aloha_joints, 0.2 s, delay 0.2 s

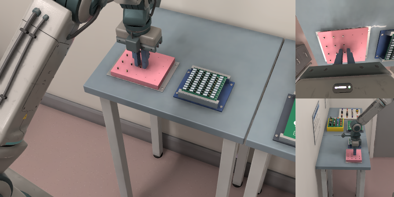R joints 13 44 25 94 -24 47 14, 611 39 834, 0 0 -100, 15 -99 0, 13. Torso joints 474. Camera -48 -481 1651, 52 40 -76, 56 -83 -5
[0.230, 0.776, 0.435, 1.640, -0.420, 0.822, 0.238, 0.11, 0.474]

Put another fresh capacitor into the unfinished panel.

[0.231, 0.771, 0.437, 1.639, -0.418, 0.827, 0.236, 0.00, 0.474]
